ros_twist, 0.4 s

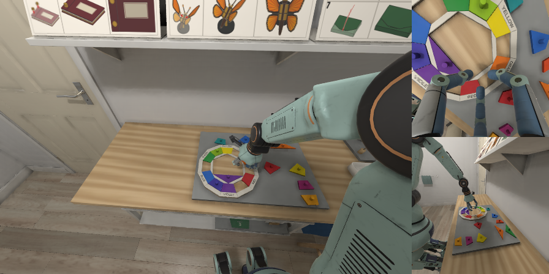R 408 -17 99, 26 2 -96, 23 -97 5, 32, tips 0 -24 147, 20 12 146, -21 12 146. Base. Camera 55 200 660, 68 -9 -72, -13 -99 0

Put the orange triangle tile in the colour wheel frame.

twist: {linear: {x: 0.112, y: -0.255, z: 0.000}, angular: {x: -0.15, y: -0.08, z: -0.14}}
gripper: {position: 0.032}
thumb: {thumb_x: 0.000, thumb_y: 0.000, thumb_z: 0.000}
index: {index_x: 0.000, index_y: 0.000, index_z: 0.000}
middle: {middle_x: 0.000, middle_y: 0.000, middle_z: 0.000}
cmd_vel: {linear: {x: 0.000, y: 0.000}, angular: {z: 0.000}}
